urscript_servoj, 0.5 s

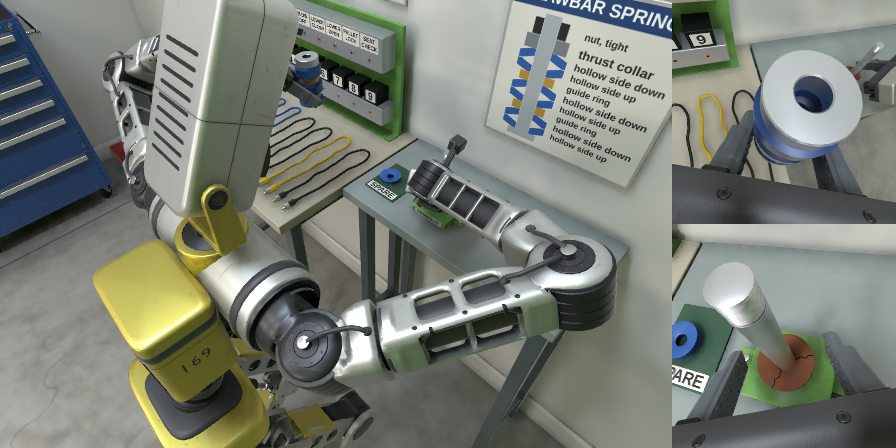R joints 111 37 -111 117 -122 52 71, 510 -57 56, 64 31 -70, 43 -90 0, 72. L joints 135 71 -89 129 103 -77 -142, 379 194 244, 63 -32 -71, -45 -89 0, 49. Torso joints 285. Base. Camera -76 -443 676, 42 55 -72, 75 -66 -7
servoj([1.9378, 0.6435, -1.9392, 2.0361, -2.1312, 0.9010, 1.2343]) # right
rq_move(88) # right
servoj([2.3532, 1.2312, -1.5500, 2.2583, 1.8034, -1.3389, -2.4741]) # left
rq_move(141) # left
set_torso([0.285])
set_base([0.000, 0.000, 0.0000])

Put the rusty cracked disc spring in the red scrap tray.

servoj([1.9370, 0.6438, -1.9393, 2.0367, -2.1321, 0.9012, 1.2347]) # right
rq_move(223) # right
servoj([2.3556, 1.2313, -1.5469, 2.2572, 1.8052, -1.3398, -2.4742]) # left
rq_move(165) # left
set_base([0.000, 0.000, 0.0004])
